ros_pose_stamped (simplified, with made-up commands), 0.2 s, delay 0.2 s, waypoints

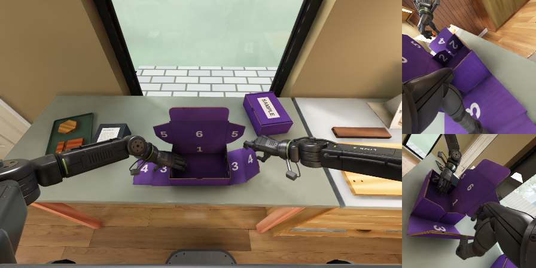R 464 -191 966, 23 26 -94, 49 80 34, 25, tips 16 14 89, 13 67 91, 6 36 62, -8 33 55, -18 33 50. L 444 127 865, 2 -2 -100, -2 100 -2, 81, tips 13 24 96, 18 -102 96, 3 -104 97, -10 -103 94, -24 -100 76. Base. Head 0 52. Camera 124 -2 1520, 62 0 -79, 0 -100 0
right_pose: {position: {x: 0.4638, y: -0.1913, z: 0.9662}, orientation: {x: 0.274, y: 0.945, z: 0.160, w: 0.075}}
right_gripper: {position: 0.0249}
right_thumb: {thumb_x: 0.0157, thumb_y: 0.0144, thumb_z: 0.0895}
right_index: {index_x: 0.0130, index_y: 0.0673, index_z: 0.0912}
right_middle: {middle_x: 0.0056, middle_y: 0.0364, middle_z: 0.0622}
right_ring: {ring_x: -0.0084, ring_y: 0.0335, ring_z: 0.0552}
right_little: {little_x: -0.0177, little_y: 0.0330, little_z: 0.0497}
left_pose: {position: {x: 0.4436, y: 0.1274, z: 0.8648}, orientation: {x: -0.011, y: 1.000, z: -0.008, w: 0.008}}
left_gripper: {position: 0.0806}
left_thumb: {thumb_x: 0.0126, thumb_y: 0.0236, thumb_z: 0.0956}
left_index: {index_x: 0.0177, index_y: -0.1022, index_z: 0.0959}
left_middle: {middle_x: 0.0034, middle_y: -0.1036, middle_z: 0.0970}
left_ring: {ring_x: -0.0103, ring_y: -0.1034, ring_z: 0.0940}
left_little: {little_x: -0.0241, little_y: -0.0997, little_z: 0.0762}
base: {forward: 0.0000, left: 0.0000, turn_left: 0.000}
head: {pan: 0.001, tilt: 0.908}

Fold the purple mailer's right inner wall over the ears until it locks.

right_pose: {position: {x: 0.4648, y: -0.1700, z: 0.9864}, orientation: {x: 0.273, y: 0.942, z: 0.186, w: 0.054}}
right_gripper: {position: 0.0281}
right_thumb: {thumb_x: 0.0151, thumb_y: 0.0110, thumb_z: 0.0896}
right_index: {index_x: 0.0127, index_y: 0.0674, index_z: 0.0911}
right_middle: {middle_x: 0.0056, middle_y: 0.0366, middle_z: 0.0617}
right_ring: {ring_x: -0.0085, ring_y: 0.0335, ring_z: 0.0553}
right_little: {little_x: -0.0174, little_y: 0.0330, little_z: 0.0497}
left_pose: {position: {x: 0.4418, y: 0.1302, z: 0.8525}, orientation: {x: -0.011, y: 1.000, z: 0.003, w: 0.001}}
left_thumb: {thumb_x: 0.0126, thumb_y: 0.0222, thumb_z: 0.0964}
left_index: {index_x: 0.0177, index_y: -0.1013, index_z: 0.0963}
left_middle: {middle_x: 0.0023, middle_y: -0.0986, middle_z: 0.0989}
left_ring: {ring_x: -0.0104, ring_y: -0.1034, ring_z: 0.0940}
left_little: {little_x: -0.0238, little_y: -0.1000, little_z: 0.0765}
base: {forward: 0.0000, left: -0.0003, turn_left: -0.001}
